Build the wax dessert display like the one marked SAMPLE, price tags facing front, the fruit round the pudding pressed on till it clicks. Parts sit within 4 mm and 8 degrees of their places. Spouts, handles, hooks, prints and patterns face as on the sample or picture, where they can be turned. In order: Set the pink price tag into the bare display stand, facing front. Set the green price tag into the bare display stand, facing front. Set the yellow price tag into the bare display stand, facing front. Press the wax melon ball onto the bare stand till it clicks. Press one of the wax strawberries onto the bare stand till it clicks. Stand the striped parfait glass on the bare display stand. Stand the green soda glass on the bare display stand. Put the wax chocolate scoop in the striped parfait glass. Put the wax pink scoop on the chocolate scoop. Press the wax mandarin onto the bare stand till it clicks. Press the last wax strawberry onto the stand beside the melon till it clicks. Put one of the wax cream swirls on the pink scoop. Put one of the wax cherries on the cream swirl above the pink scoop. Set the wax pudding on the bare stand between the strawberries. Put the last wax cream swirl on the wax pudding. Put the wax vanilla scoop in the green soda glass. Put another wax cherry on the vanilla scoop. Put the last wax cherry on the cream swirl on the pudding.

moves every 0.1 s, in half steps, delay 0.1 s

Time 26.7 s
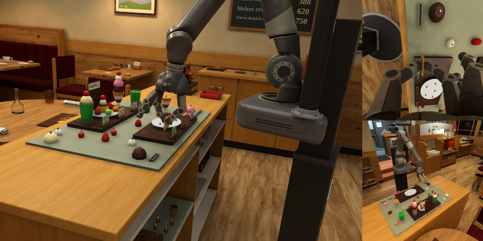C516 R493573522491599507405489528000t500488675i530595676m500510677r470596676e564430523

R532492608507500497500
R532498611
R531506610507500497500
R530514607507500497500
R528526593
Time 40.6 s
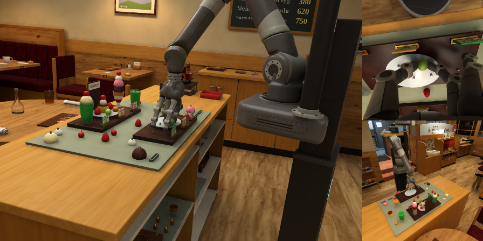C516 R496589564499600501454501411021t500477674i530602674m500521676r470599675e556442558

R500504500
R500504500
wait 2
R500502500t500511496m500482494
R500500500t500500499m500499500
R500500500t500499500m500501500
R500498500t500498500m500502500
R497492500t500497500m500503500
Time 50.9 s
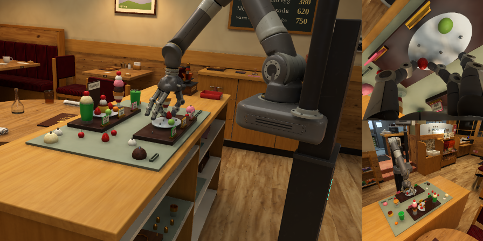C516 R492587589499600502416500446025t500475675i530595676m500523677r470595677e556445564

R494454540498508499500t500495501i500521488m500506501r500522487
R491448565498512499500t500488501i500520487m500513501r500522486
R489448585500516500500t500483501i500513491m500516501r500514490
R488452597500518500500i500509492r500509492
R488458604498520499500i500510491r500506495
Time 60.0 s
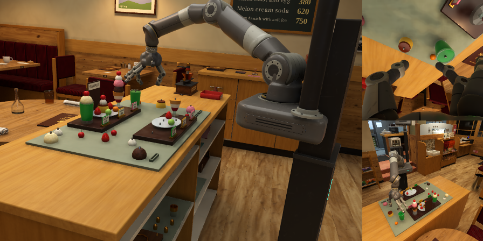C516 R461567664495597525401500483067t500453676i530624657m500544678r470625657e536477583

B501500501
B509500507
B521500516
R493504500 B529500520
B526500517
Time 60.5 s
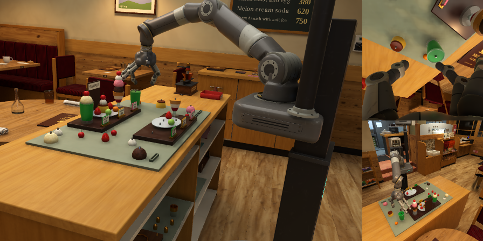C516 R450567661494597525402499479067t500453676i530624657m500544678r470625657e531476583

hold
hold
hold
hold
hold
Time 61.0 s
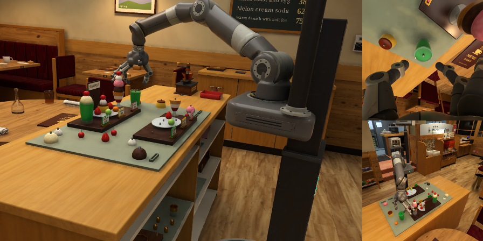C516 R443567661494597525403499477067t500453676i530624657m500544678r470625657e523477585

hold
R503498500
hold
hold
hold
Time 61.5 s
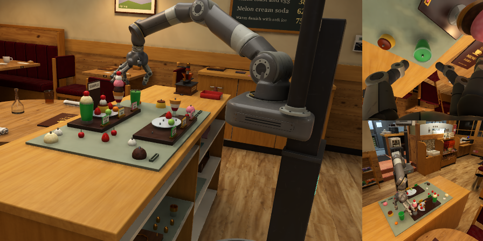C516 R443567661494597525403500477067t500453676i530624657m500544678r470625657e523477584

R500510500
R498524499
R498544499
R497558500
R497554500501500498500
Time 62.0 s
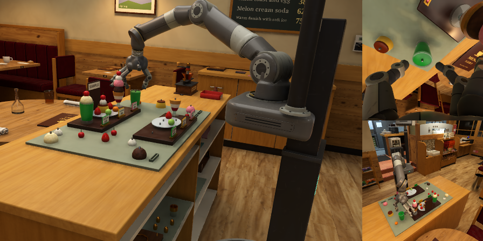C516 R443574660494597525403500477067t500453676i530624657m500544678r470625657e522479585

R498540499t500504500m500496500
R498520499t500505500m500495500
R500506500t500505500m500495500
R500502500t500505500m500495500
Rt500505500m500495500
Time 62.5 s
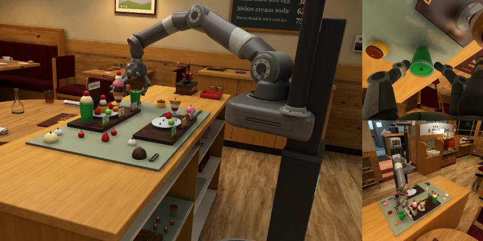C516 R442582661495597525403500477059t500457676i530624657m500539678r470625657e520483586

R501500498t500500501m500495500
Rt500499500m500495500
Rt500503499m500496499
Rt500508498i500495504m500490497r500496504
Rt500512498i500493506m500484496r500493506
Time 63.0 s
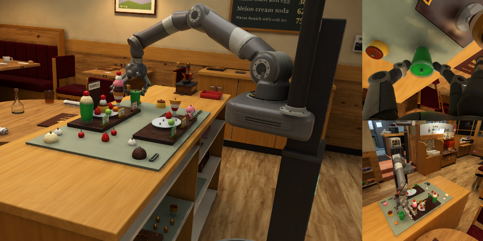C516 R442582660495597525403500477052t500459676i530624657m500535678r470625657e520483586

Rt500512498i500492506m500483496r500493506
R500496500t500513498i500492506m500482496r500492506
R500488500i500492506m500482495r500492506
R500474500i500492505r500492506
R500450500i500492505m500481495r500492505
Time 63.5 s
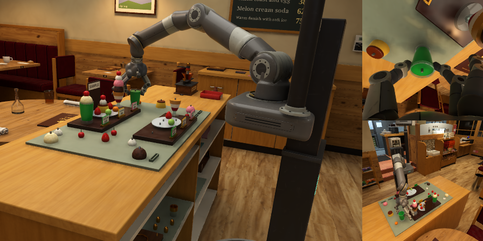C516 R442581660495597525403501477050t500461676i530612667m500534678r470613666e520483586

R500424500i500492505r500492505
R500402500i500492505r500494504
R501390498i500492505r500493504
R501388498i500492504r500495502
R502394494
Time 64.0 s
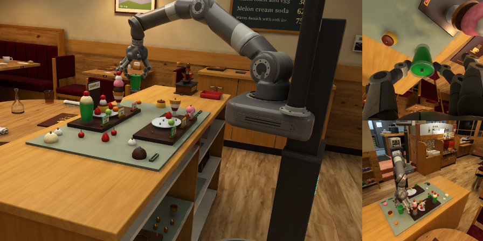C516 R442556660494596526403500477050t500461676i530600674m500534678r470602673e523475583

R508412474500498500500r500497501
R516430450500496500500i500498501r500495502
R522448423500494500500
R526466404498492499500
R530484391498492499500
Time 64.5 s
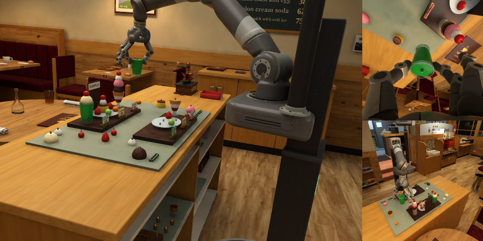C516 R446537647493596526404500473050t500461676i530595676m500534678r470596676e529459574

R533496387498490499500e554430445
R535504385500490497500e551442445
R532512388500490497500
R531518387498490499500
R531522387498490499500
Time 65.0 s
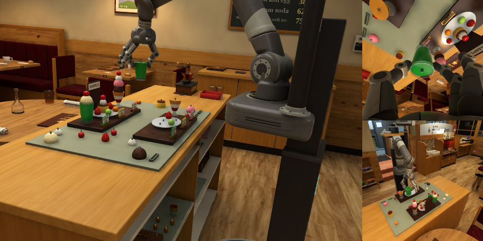C516 R455538615491596525407501464050t500461676i530595676m500534678r470595676e544441557

R531526387498490499500
R531530390498492499500
R532534393498492499500
R532538393498490499500
R530540394498490499500
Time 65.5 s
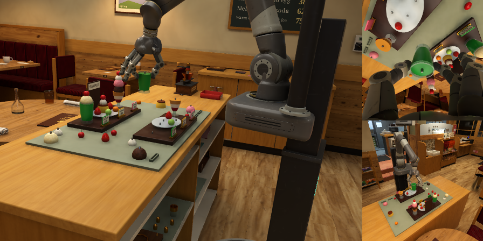C516 R464546584489596524410501456050t500461676i530595676m500534678r470595676e553432543

R530544394498490499500
R528550398498490499500
R527554402498492499500
R524556414498494499500
R520556431500494500500
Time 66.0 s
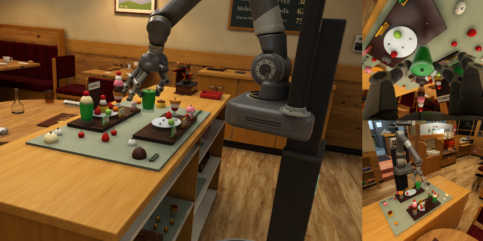C516 R472561556487597523414501448050t500461676i530595676m500534678r470595676e556430534

R512548455498496499500
R507538476498498499500
R504522491
hold
R500500500
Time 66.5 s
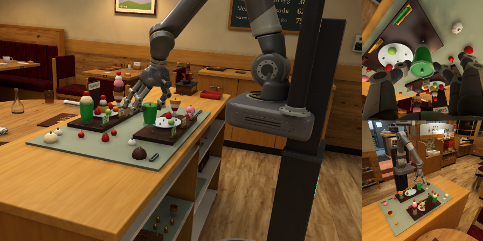C516 R474571547487597522416501446050t500461676i530595676m500534678r470595676e550432534

R500500500
hold
hold
hold
hold
hold
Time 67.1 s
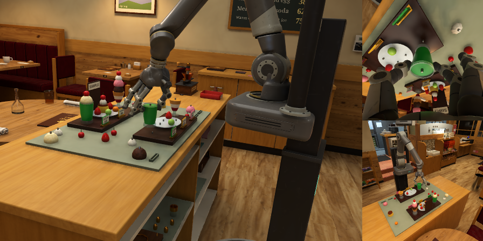C516 R474571547487597522416501446050t500461676i530595676m500534678r470595676e550432534

R507500490500498500500
R515502479
R519504477
R517508480
R509512487499500502500
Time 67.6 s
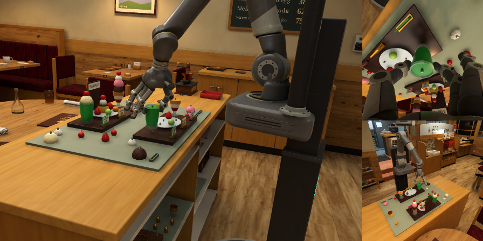C516 R477572543487597522416501445050t500461676i530595676m500534678r470595676e551431532

R503512495
R503514500
R500516500
R500516500
R500512500
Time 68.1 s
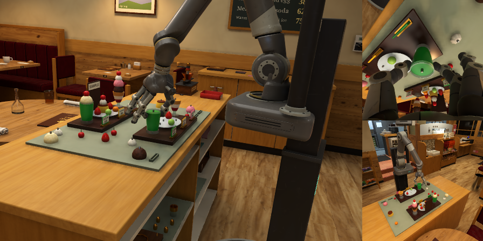C516 R478577541486597522416500445050t500461676i530595676m500534678r470595676e549432532

hold
R500500500
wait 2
Rt500506499m500490498
Rt500499500m500499500
Rt500498500m500501500
R502498501t500497500m500502500
R502490501t500496500m500503500
R500478500t500493500i500509496m500508500r500508496
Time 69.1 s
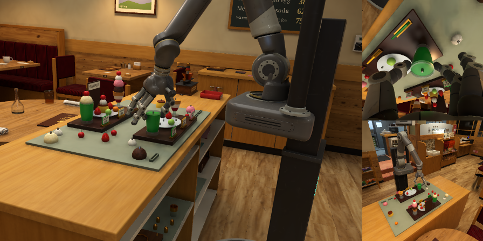C516 R478577541486597522416500445055t500459676i530595676m500537678r470595676e548432533

R500460497t500495500i500517491m500508500r500516491
R500448490498498499500t500502500i500518489m500501500r500517490
R496450470497494498500i500515490m500497500r500516490
R491462447493490495500i500513490r500512491
R485482424491484491500i500510492r500510492
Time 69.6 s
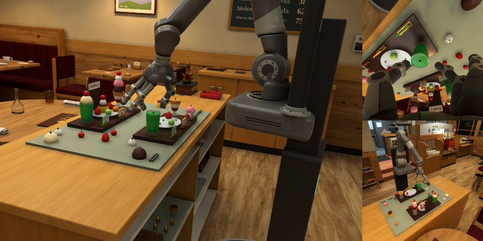C516 R478566537486597519418500443061t500457676i530616664m500541678r470615664e557429530

R485502406488480489500i500507494r500507494
R484518398488480489500r500505496
R484530398487480491500
R484542401487480491500
R485548406488480489500e419536514
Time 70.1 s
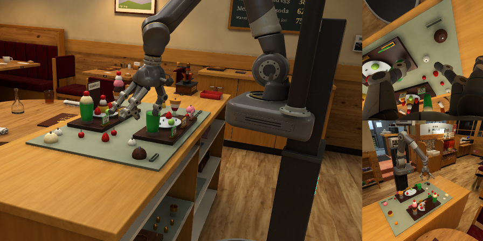C516 R474569510493600507430500428059t500458676i530624657m500540678r470625657e548432530

R486552422490484490500
R490552441492488494500
R495544462495492497500
R499534480
R499518494497498500500
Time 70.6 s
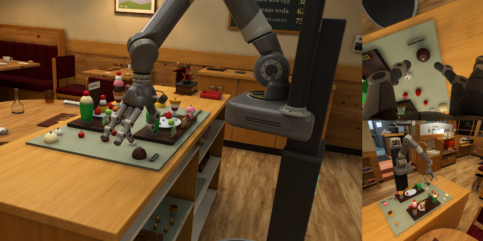C516 R471583492500600501440501420059t500458676i530624657m500540678r470625657e528442531

R500506500
hold
hold
hold
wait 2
R500508500
